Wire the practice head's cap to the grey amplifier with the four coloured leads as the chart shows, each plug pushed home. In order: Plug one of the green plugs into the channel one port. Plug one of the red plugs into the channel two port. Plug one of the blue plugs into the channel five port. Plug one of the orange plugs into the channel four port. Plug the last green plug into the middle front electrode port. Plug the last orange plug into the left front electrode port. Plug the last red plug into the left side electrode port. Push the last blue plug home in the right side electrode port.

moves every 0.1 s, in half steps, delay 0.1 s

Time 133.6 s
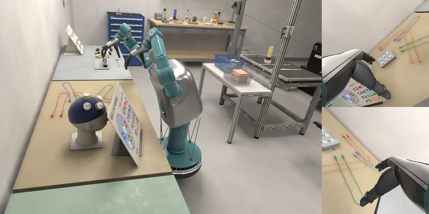C526 R419627703500600500404500471096t515488623i521606624m504606625e446616773 L472616616500600500596500529096t515512623i521394624m504394625e517609567

hold
Rm500498500
Ri498500500m500481499
Ri496500500m500456485
Ri495500500m501444462
Rm502457456
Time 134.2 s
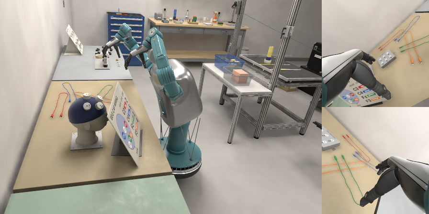C526 R419627703500600500404500471087t515488623i519605624m504574618e446616773 L472616616500600500596500529096t515512623i521394624m504394625e517609567

Ri498500500m502480467
Rm501495486
Rm501498493
Rm500500495
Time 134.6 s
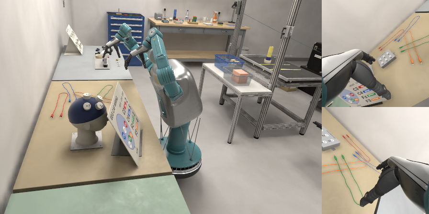C526 R419627703500600500404500471071t515488623i516605624m506543578e446616773 L472616616500600500596500529096t515512623i521394624m504394625e517609567

B502504506
B506514521
B510527538
B512536551
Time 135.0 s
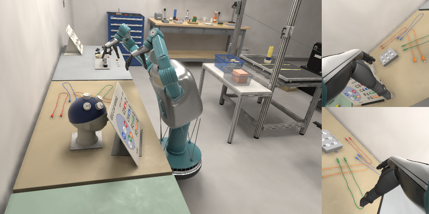C526 R418627688500600500406500465072t515488623i516605624m506544574e441616759 L476615604500600500594500535096t515512623i521394624m504394625e524609558

B513539554
B512535549
B509525535
B505511517
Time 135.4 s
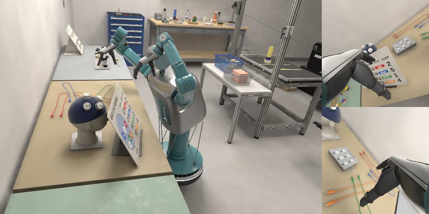C526 R420627653500600500412500452072t515488623i516605624m506544574e434616730 L489616578500600500588500547096t515512623i521394624m504394625e541609541

hold
hold
hold
hold
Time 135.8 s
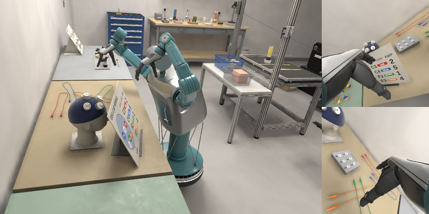C526 R420627650500600500413500451072t515488623i516605624m506544574e432616724 L491616576500600500587500549096t515512623i521394624m504394625e545609538

hold
hold
R493506495496500499500t500504501i499496501
R483514489494500500500t500510501i499491501
R471524485490502498500t500511501i500489501
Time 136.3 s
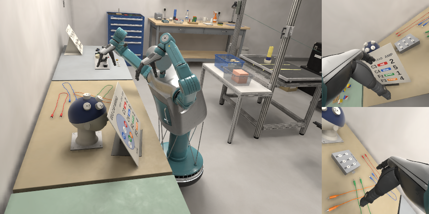C526 R419628649500600498413499451068t515490624i515603625m506544574e431618724 L491616576500600500587500549096t515512623i521394624m504394625e545609538

R464530482484502498500t500512500i500487497
R460534481482502498500t500510496i500487491
R460538481480504497500t500512489i500487484
R461542479481504495500t500512483i501489485
